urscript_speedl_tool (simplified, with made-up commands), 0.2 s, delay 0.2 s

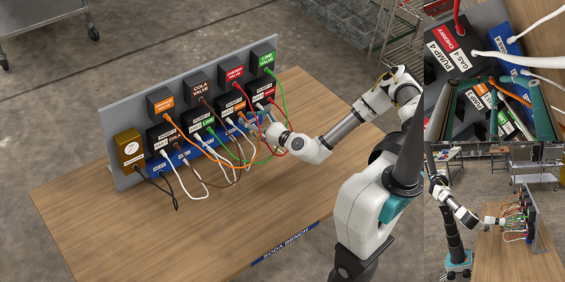R 110 1323 1359, -61 27 75, -58 49 -65, 30, tips 0 -21 200, 19 11 199, -18 10 199. Base. Camera 1492, -1 73 69, 100 1 0

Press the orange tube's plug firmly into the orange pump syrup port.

speedl(in_tool([-0.001, -0.003, 0.005, 0.00, 0.00, 0.00]), a=5)
rq_move(228)
set_thumb([0.000, 0.008, -0.001])
set_index([0.000, 0.000, 0.000])
set_middle([0.000, 0.000, 0.000])
set_base([0.000, 0.000, 0.00])
